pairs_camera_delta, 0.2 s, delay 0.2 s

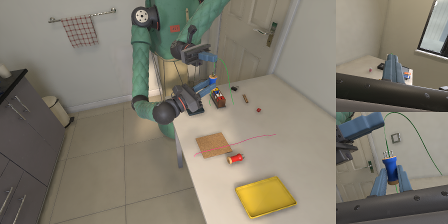R 161 -106 644, 85 -53 7, 42 59 -69, 23. L 156 -186 581, 49 43 -76, -85 41 -32, 0. Camera 647, -10 -73 -68

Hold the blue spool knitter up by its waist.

R: position x=+0 y=+0 z=+0 grip=-23 | L: position x=+1 y=+7 z=+8 grip=+1
